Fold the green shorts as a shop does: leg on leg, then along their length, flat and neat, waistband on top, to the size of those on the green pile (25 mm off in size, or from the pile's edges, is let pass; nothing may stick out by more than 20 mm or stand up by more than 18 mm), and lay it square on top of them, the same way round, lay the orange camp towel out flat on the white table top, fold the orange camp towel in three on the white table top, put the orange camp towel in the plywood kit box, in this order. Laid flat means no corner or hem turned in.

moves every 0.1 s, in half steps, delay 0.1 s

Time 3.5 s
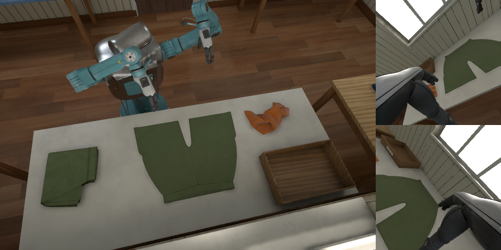C563 R459716391500600500545500411096t515488623i521606624m504606625e381698403 L524717465500600500455500589096t515512623i521394624m504394625e540723526

hold
B501502499
B502508495
B504516490
B507525485
B510532481
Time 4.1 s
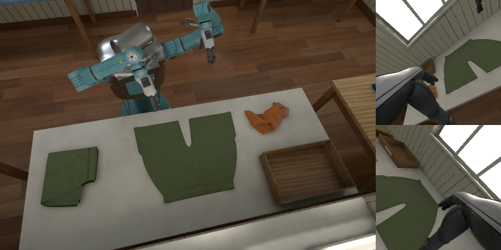C563 R461716391500600500543500410096t515488623i521606624m504606625e383698404 L528717464500600500457500590096t515512623i521394624m504394625e544723524

B512539477
B513545473
B515551469
B517555466
B518559463
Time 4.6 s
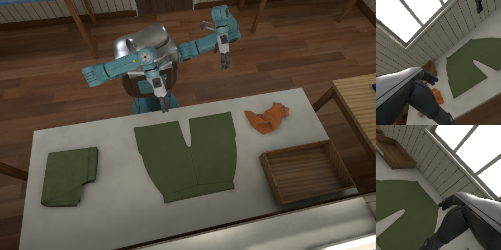C563 R474716389500600500533500406096t515488623i521606624m504606625e396698410 L547717455500600500467500594096t515512623i521394624m504394625e568723514

B519562462
B520564461
B521566460
B521566460
B520565460
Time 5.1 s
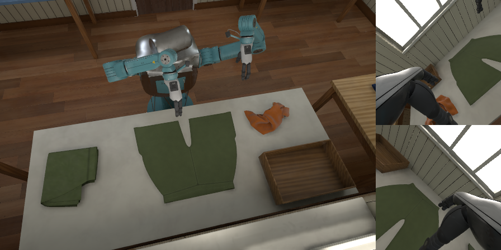C563 R491716385500600500519500402096t515488623i521606624m504606625e418698417 L574717438500600500481500598096t515512623i521394624m504394625e603723494

B519563461
B519560463
B518556466
B516552468
B514546471
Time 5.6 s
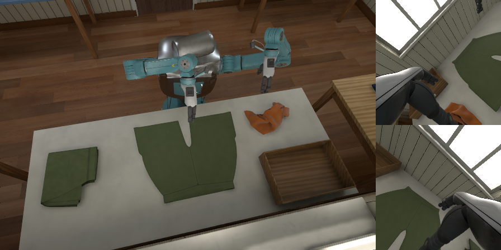C563 R508717378500600500505500400096t515488623i521606624m504606625e439698420 L597717419500600500495500600096t515512623i521394624m504394625e634723470

B512540475
B510534480
B507527484
B505519488
B503511493
